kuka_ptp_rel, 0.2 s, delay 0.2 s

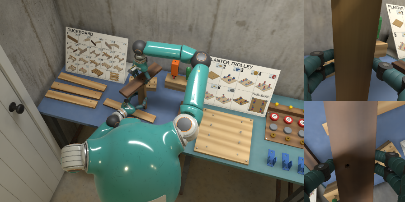R joints 106 56 -81 98 107 -88 30, 454 -131 269, 1 0 -100, 83 56 1, 53, tips 0 -35 145, 12 35 146, -12 35 146. L joints 25 17 -45 100 -149 10 -96, 449 -126 116, 57 -82 0, -82 -57 0, 49, tips 0 32 145, 12 -34 146, -12 -34 146. Torso joints 487. Base. Camera -564 53 1483, 57 -14 -81, -24 -97 -1

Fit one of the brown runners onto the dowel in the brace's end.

R: PTP_REL {A1 -0.54, A2 -0.09, A3 -0.15, A4 0.36, A5 -0.52, A6 0.53, A7 0.25}
R: GRIP(37.9)
L: PTP_REL {A1 0.08, A2 0.00, A3 0.01, A4 -0.06, A5 0.03, A6 -0.01, A7 0.01}
L: GRIP(34.4)
